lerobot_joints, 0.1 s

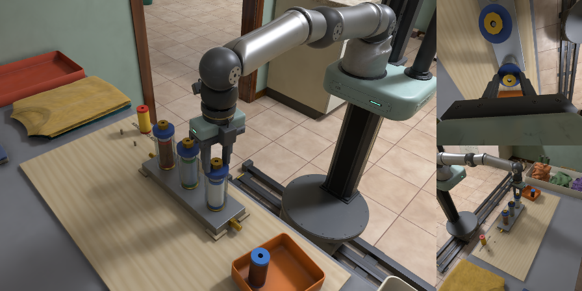R joints -2 72 4 21 -4 85 103, 781 38 182, 3 0 -100, -99 16 -3, 42. Torso joints 579. Base. Camera 1174 450 688, -54 -56 -63, -73 69 1
{"j1.pos": -2.3, "j2.pos": 72.3, "j3.pos": 3.7, "j4.pos": 21.1, "j5.pos": -3.6, "j6.pos": 84.9, "j7.pos": 102.7, "grip.pos": 38, "t1.pos": 579.4, "forward.pos": 0.0, "left.pos": 0.0, "turn_left.pos": 0.0}

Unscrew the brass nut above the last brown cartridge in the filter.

{"j1.pos": -2.2, "j2.pos": 69.8, "j3.pos": 3.7, "j4.pos": 25.8, "j5.pos": -3.6, "j6.pos": 82.0, "j7.pos": 102.8, "grip.pos": 38, "t1.pos": 579.5, "forward.pos": 0.0, "left.pos": -0.2, "turn_left.pos": 0.0}
